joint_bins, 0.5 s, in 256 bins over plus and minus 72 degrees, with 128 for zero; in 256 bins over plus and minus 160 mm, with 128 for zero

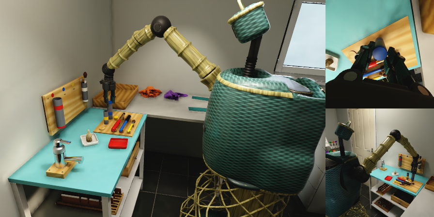R joints 133 11 -14 85 5 -47 25, 822 -461 157, 0 1 -100, -71 -70 -1, 36. Torso joints 622. Base. Camera 380 900 731, 3 -91 -40, -100 -7 7

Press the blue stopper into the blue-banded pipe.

122 113 110 128 160 124 202 0 128 128 128 128
